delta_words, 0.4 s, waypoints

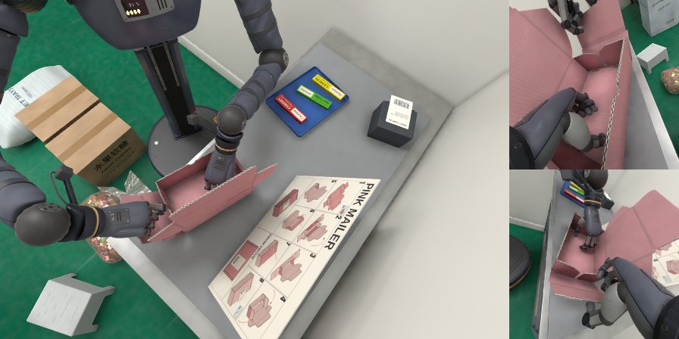R -232 651 102, 0 100 0, 96 0 27, 30, tips 16 15 107, 17 77 108, 6 44 73, -10 40 63, -22 40 56. L -67 742 238, 0 100 0, 31 0 95, 44, tips 14 -15 124, 21 -74 124, 4 -74 125, -13 -78 121, -28 -80 109. Camera 1617, 6 94 34, 100 -7 0

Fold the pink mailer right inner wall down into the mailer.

R left 7 up 11 near 12 tipaway 1 ccw 1 tipright 4 close 1t499500500i500500500m500499501r500500502l501500503 L right 1 down 15 away 1 tipaway 0 close 1t501497501i500498500m500497501l500500500
